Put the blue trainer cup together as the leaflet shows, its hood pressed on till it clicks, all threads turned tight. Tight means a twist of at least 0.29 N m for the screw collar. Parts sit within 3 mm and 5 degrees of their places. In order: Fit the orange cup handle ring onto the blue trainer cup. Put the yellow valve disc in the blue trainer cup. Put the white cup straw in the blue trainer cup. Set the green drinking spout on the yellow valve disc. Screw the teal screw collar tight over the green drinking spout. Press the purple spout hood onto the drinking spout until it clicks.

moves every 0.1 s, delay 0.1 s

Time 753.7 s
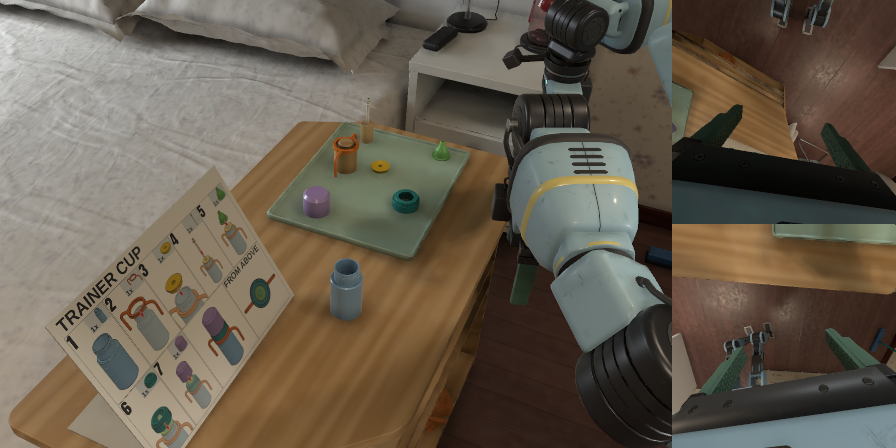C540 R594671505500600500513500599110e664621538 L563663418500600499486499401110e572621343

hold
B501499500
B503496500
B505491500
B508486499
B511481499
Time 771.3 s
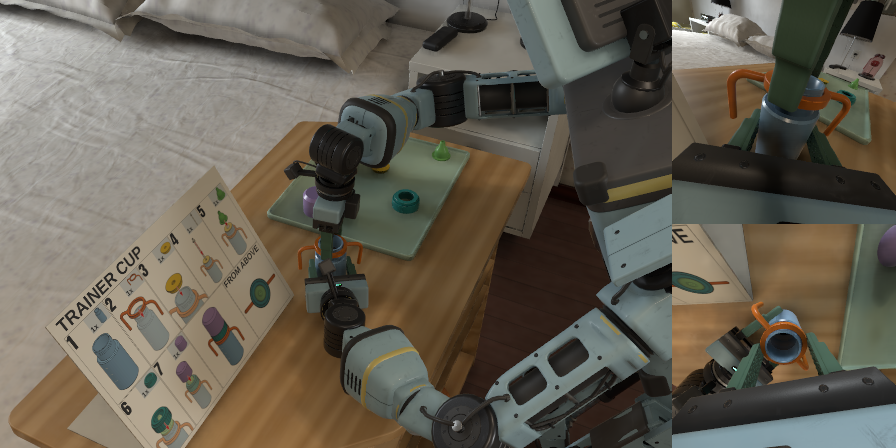C540 R502726499499600500524500597061e555679555 L502740504488519597599500512059e553713390

R500507500
R499504501
hold
R500501500
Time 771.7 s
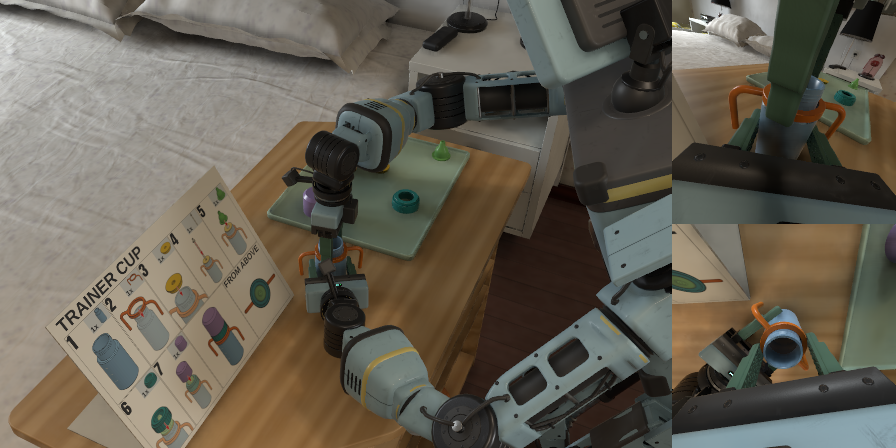C540 R502728499500600500524500597061e555679555 L502740504488519597599500512059e553713390

hold
hold
R500501500500500500515
hold
hold
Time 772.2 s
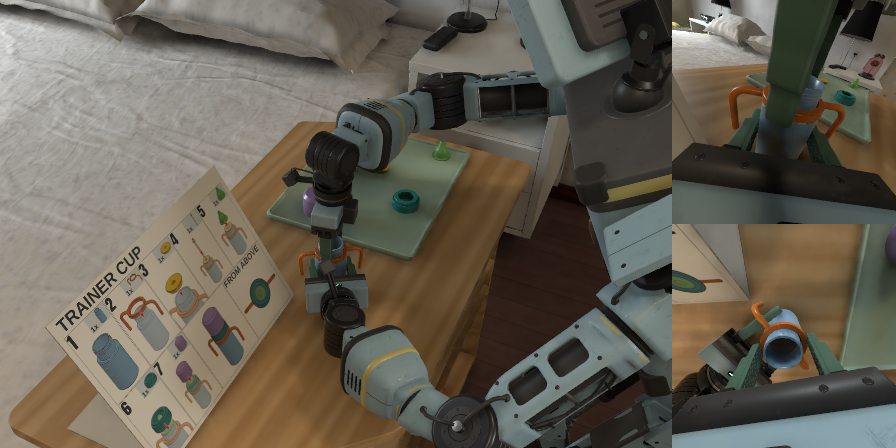C540 R502728499500600500524500597075e555679555 L502740504488519597599500512059e553713390

hold
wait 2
R499492500
R500482500
R501473502
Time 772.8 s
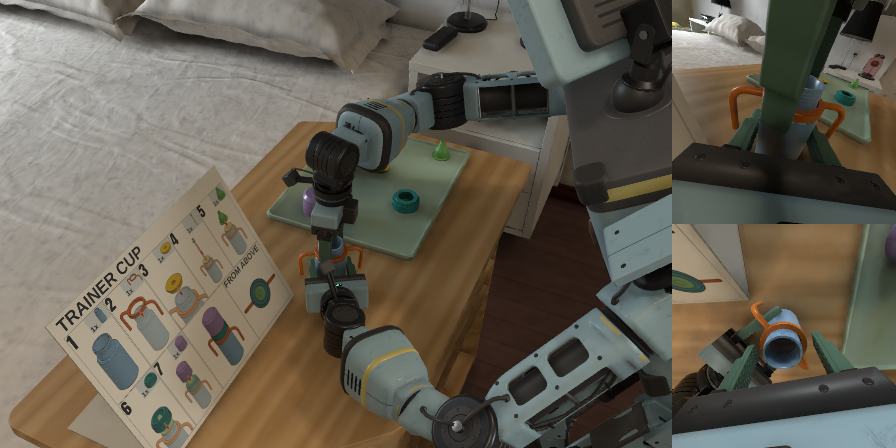C540 R502726499499600500524500597076e554677555 L502740504488519597599500512059e553713390

R503472507500500499482
R505480518
R509493530
R513504542
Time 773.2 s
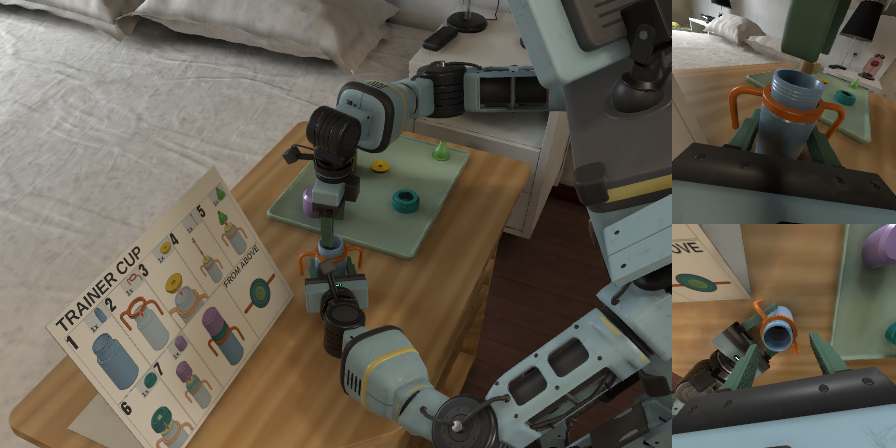C540 R503717502500600500524500597061e555674559 L502740504488519597599500512059e553713390

R516509548e521505544
R516510550
R516510551
R517510551
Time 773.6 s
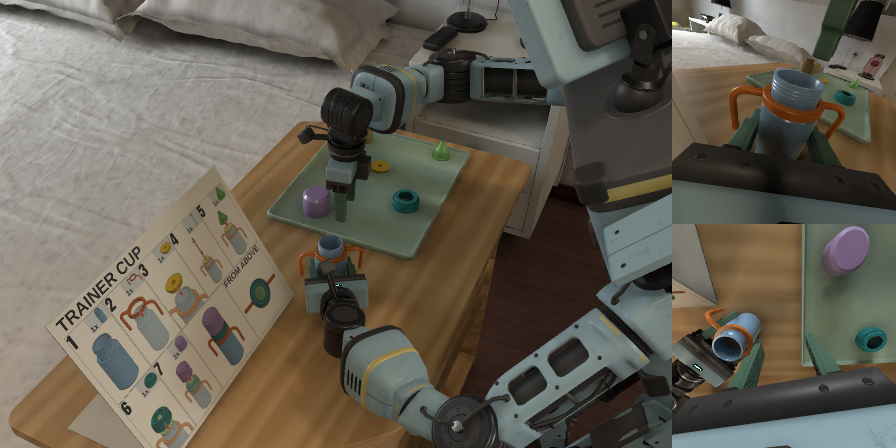C540 R510720525500600500524500597058e566677581 L502740504488519597599500512059e553713390

R516510551
R516510551
R516510551e532498532
R517510552
